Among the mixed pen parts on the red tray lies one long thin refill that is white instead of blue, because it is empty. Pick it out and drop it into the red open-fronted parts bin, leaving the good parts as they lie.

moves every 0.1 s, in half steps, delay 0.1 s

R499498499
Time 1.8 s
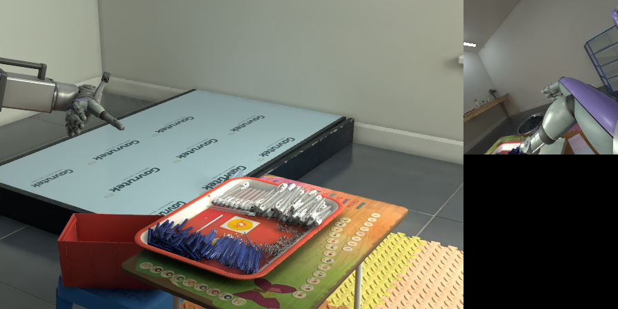C520 R424625640568522429438465430093t515490622i521603619m504605623r487605619l472601598e386620681

Rm500499500
Ri498500500m500485501r500493502l500498501
Ri496500500m500461494r500464501l501481507
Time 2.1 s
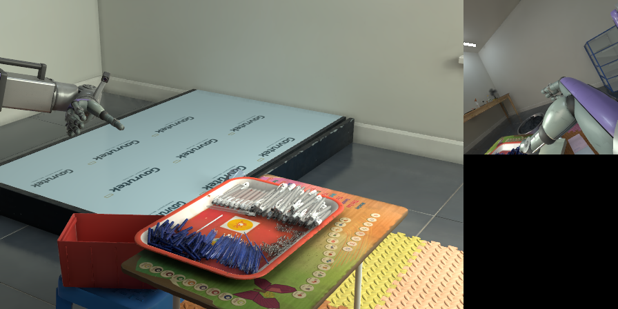C520 R424625640568522429438465430093t515490622i521603619m504601623r487604620l472601599e386620681

Ri495500500m501442477r501442485l504457503
Rm502449466r503439464l509440482
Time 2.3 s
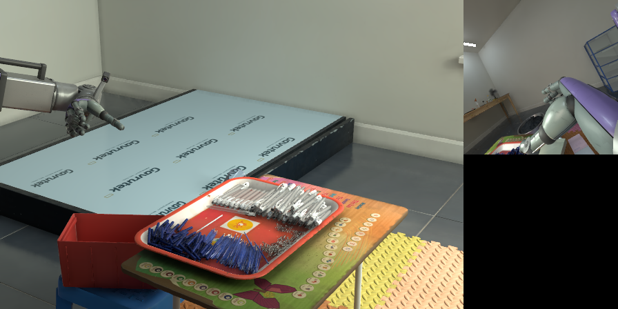C520 R424625640568522429438465430080t515490622i518603619m504566617r487570620l473582605e386620681

Rm502470471r504462462l509452467
Rm501489484r503484472l507474470
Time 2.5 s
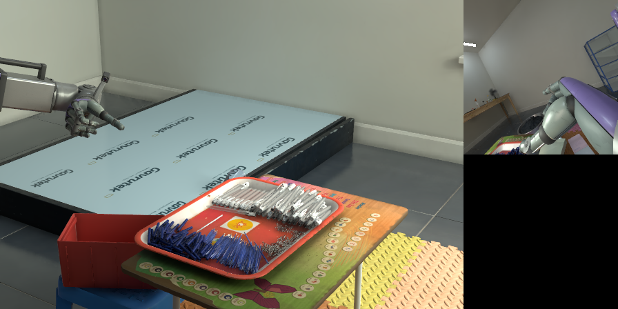C520 R424625640568522429438465430066t515490622i516603619m506539594r490536592l479540588e386620681

Rm501497493r501497489l503492483
Rr500498494
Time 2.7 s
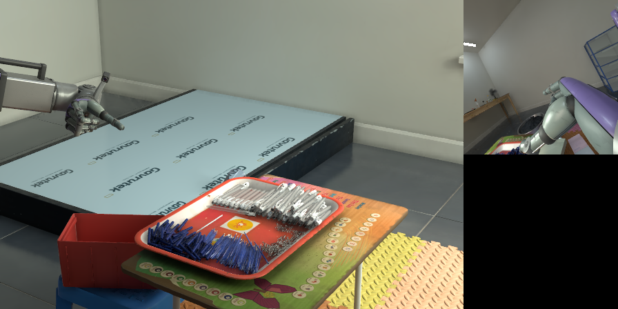C520 R424625640567522429438465430065t515490622i516603619m506537588r491532581l481533573e386620681

R503500497499496499500t500504500i499497501r500499497
R507504496494490494500t500508500i499494502
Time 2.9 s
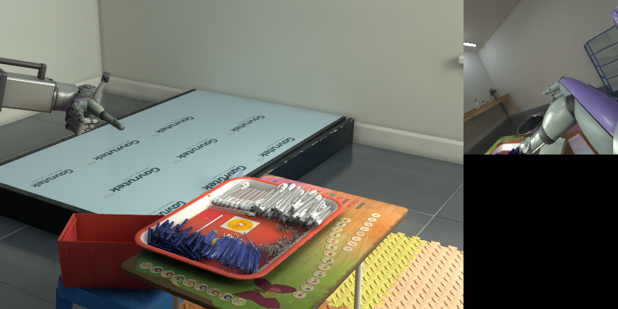C520 R425625640568521430438465430064t515491622i516603619m506536587r491532579l482532571e385620681

R514508492489482491500t500510500i499491503
R520510489485474487500t500510499i500490502
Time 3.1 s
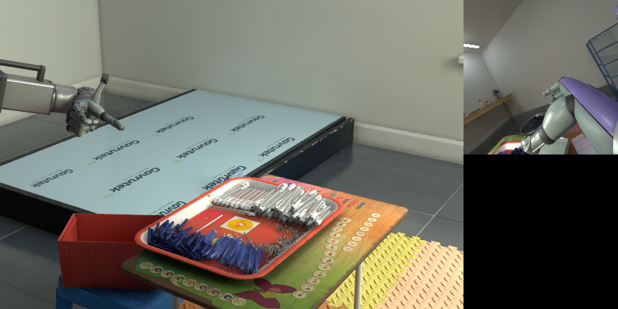C520 R426625639572517433441464428055t515497622i515597620m507536587r491531579l482532571e384623680

R523510486482470487500t500510496i500490497
R524512485483468488500t500511489i500490491
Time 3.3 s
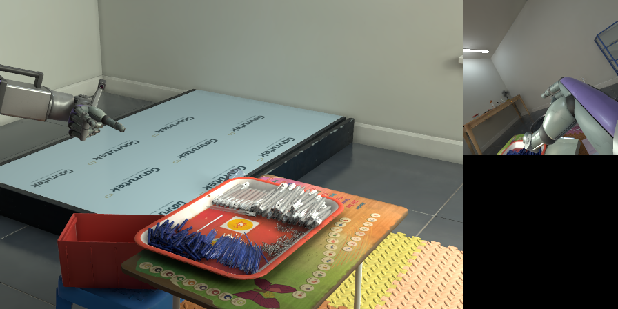C520 R429626638579509440447462424045t515504621i515590621m507536587r491531579l482532571e382627676

R526514484483466491500t500510487i500490486
R527514485483464491500t501510489i501490487
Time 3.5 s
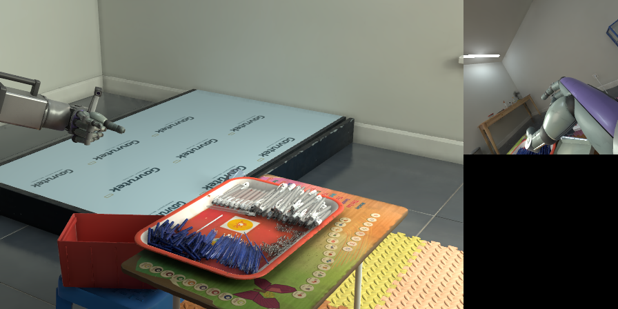C520 R432627637586503449455459421034t515511613i515584613m507536587r491531579l482532571e380631672

R529514484485464493500t501509493i502490492
R531514484486462494500t502510495i502490497
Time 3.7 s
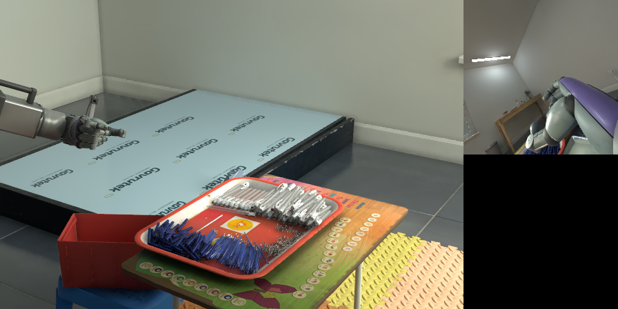C520 R435629636591498460463455418025t516517607i516577606m507536587r491531579l482532571e378634667

R533514482486462497500t501510497i501491499
R534514481486462500500t501511498i501490499
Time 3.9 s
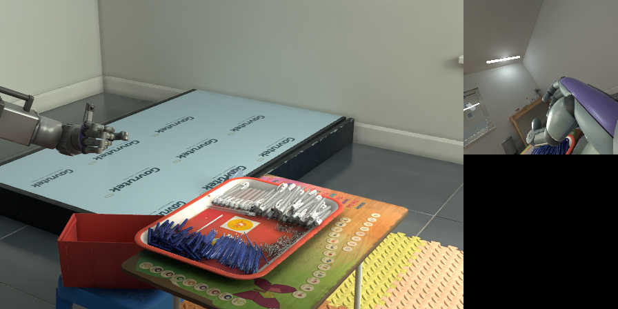C520 R438630635596495472473452417016t517523605i517571606m507536587r491531579l482532571e377637661

R536514479487462501500t500510499i500495499
R537516478489462505500i500495499
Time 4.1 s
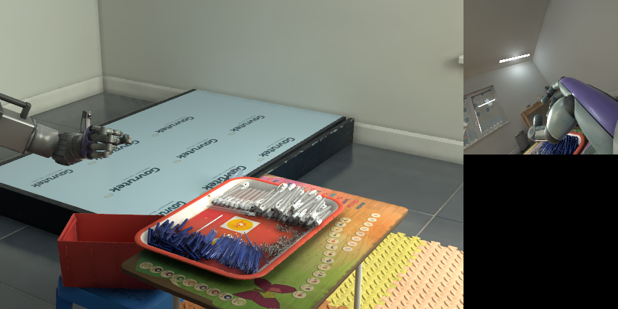C520 R442632633599495485484448416007t517530604i518566605m507536587r491531579l482532571e376640655

R539516480490462507500t500496499i501497499r500500499
R540516481490462510500t501501498i502491496m500499497r500499496l501500497
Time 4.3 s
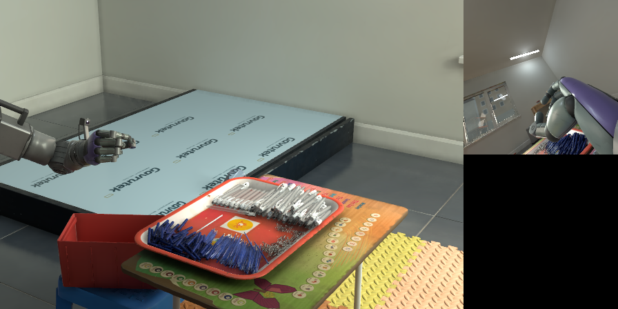C520 R446633632600497498496444417004t517531604i518564605m507536587r491531579l482532571e376641648

R543516478491464514500t500497500i500499500m499500500r500500499l500501500
R543516478491464517500t500502501m500500501
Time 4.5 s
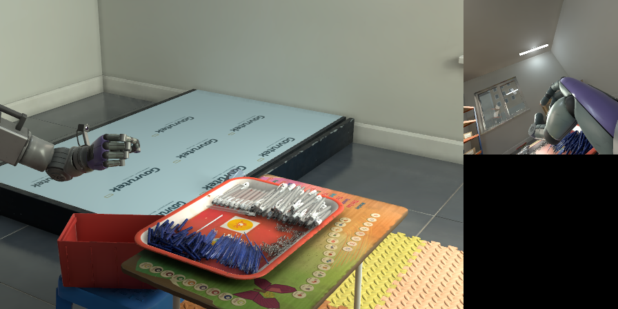C520 R451636631599501510509442419002t518531603i519560603m506536585r491531577l482532569e377641641

R544516477491466520500t500500501i500500501
R546518478491468522500t500507497i501493497m500499497r500499497l501499498
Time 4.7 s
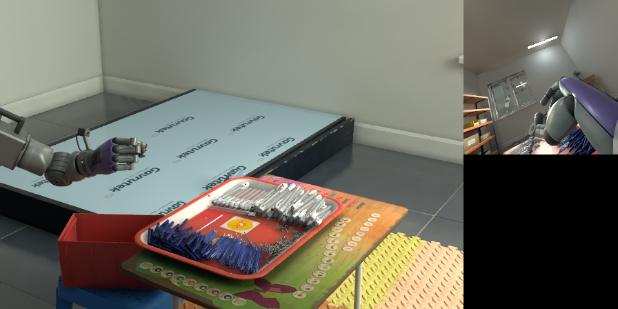C520 R455638629597508522522441423003t518531604i518562604m506536587r491532578l481533570e379641634

R549518478490470527500t500501500i500501501m499500500r500499500l501500501
R547518480488474528500t500501500m500500501r500500501
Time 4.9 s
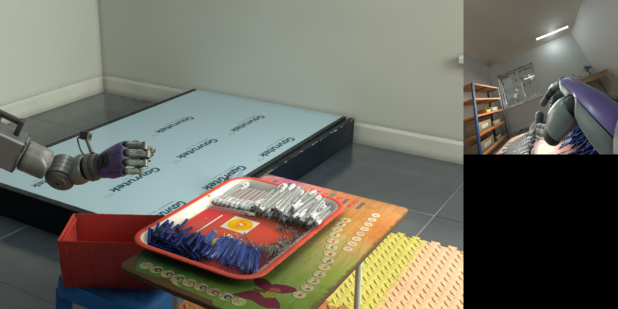C520 R459640628593517531535441428000t518534602i519558603m506535585r491531577l482532569e381639628

R549518478488478531500i499505502m500501502r500500501
R547518480488480531500t500499501
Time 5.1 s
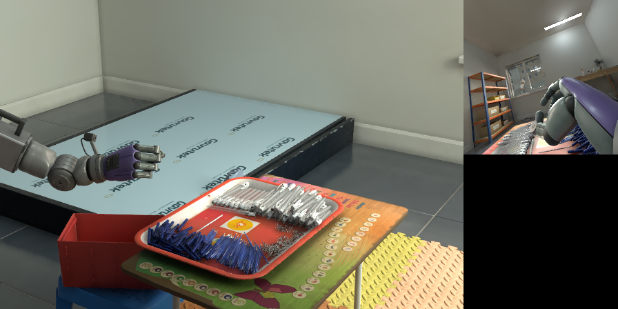C520 R464643626588527538546442433001t518533603i519562605m506536587r491531579l482532570e384637623

R547520480485484534500
R547520483484488535500
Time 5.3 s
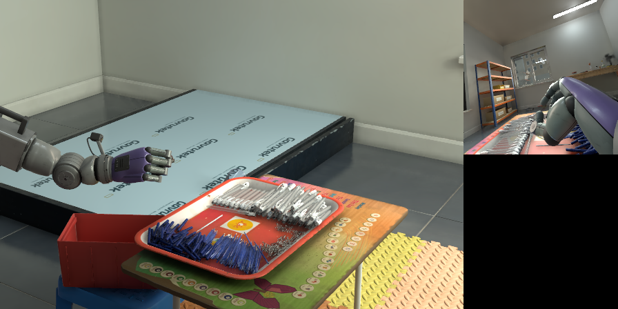C520 R468646624582539542557445439002t518533604i518563605m506536587r491531579l482532570e389634618

R546520484482492536500
R544522485481496535500
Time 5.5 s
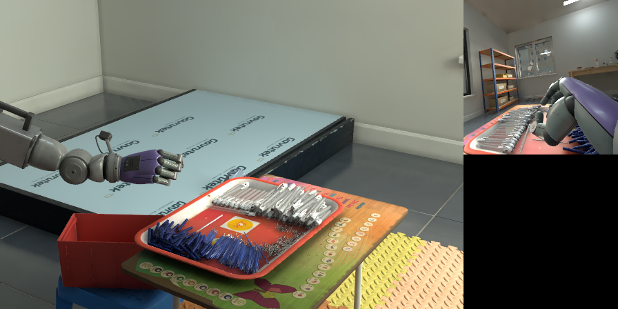C520 R473649623575551542565449444002t518532604i518563605m506536587r491531579l482532570e393630616

R543522487480500534500
R541524488480504534500
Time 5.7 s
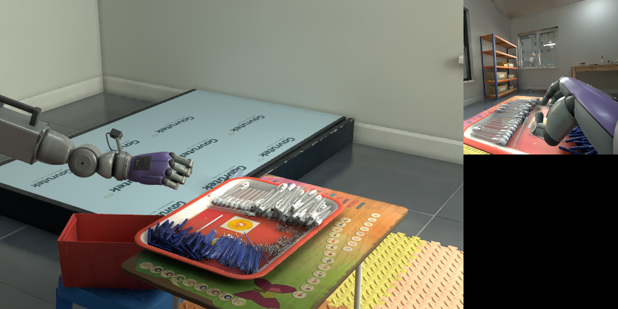C520 R476651622570560539570452447002t518532604i518563605m506536587r491531579l482532570e396629615

R538526491478506532500
R538526491477510531500
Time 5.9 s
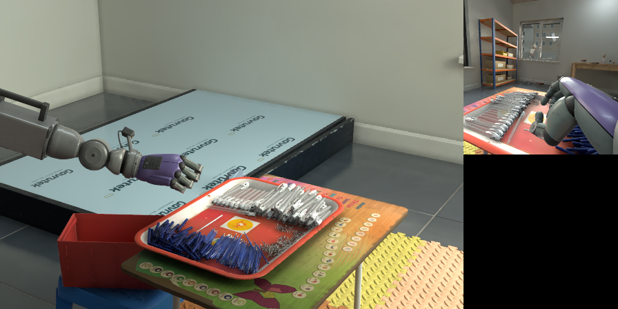C520 R481655620561572532576458449002t518532604i518563605m506536587r491531579l482532570e404625616

R537526489474514528500
R534526489473516524500
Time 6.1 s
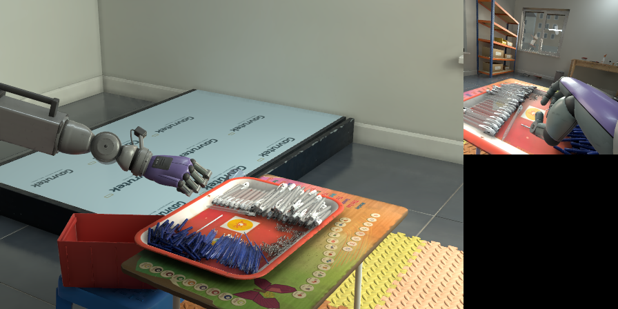C520 R484658619555580523577462449002t518532604i518563605m506536587r491531579l482532570e410623618

R527524493477514519500
R521518496483512514500
